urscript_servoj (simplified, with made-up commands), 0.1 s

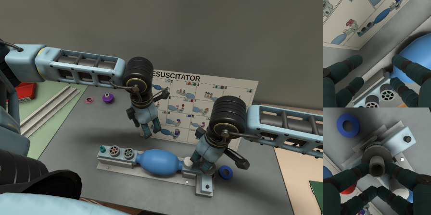R joints 89 22 -98 115 -94 83 113, 347 -11 106, -1 0 -100, -94 35 1, 15, tips 18 -16 130, 19 16 131, -19 6 127, -19 -6 127. L joints 100 63 -105 131 -91 82 -52, 361 201 131, 0 0 -100, -50 -86 0, 38, tips 18 27 131, 19 -27 131, -19 -27 131, -19 27 131. Torso joints 670. Base. Camera 123 33 585, 58 26 -77, 42 -91 0
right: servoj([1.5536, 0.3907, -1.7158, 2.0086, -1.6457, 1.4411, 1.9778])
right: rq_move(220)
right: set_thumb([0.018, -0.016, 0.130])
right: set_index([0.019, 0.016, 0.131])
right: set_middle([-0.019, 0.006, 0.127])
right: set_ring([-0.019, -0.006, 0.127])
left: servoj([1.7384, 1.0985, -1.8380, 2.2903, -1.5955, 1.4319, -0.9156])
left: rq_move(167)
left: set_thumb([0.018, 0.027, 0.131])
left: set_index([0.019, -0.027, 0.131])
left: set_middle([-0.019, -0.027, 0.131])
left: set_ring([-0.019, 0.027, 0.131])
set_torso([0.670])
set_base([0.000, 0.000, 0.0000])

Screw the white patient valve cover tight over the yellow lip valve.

right: servoj([1.5468, 0.3998, -1.7103, 2.0081, -1.6572, 1.4459, 2.2091])
right: rq_move(254)
right: set_thumb([0.018, -0.006, 0.127])
right: set_index([0.018, 0.001, 0.124])
right: set_middle([-0.019, 0.001, 0.125])
right: set_ring([-0.019, -0.002, 0.125])
left: set_index([0.019, -0.028, 0.131])
left: set_middle([-0.019, -0.027, 0.132])
set_base([0.000, 0.000, 0.0001])
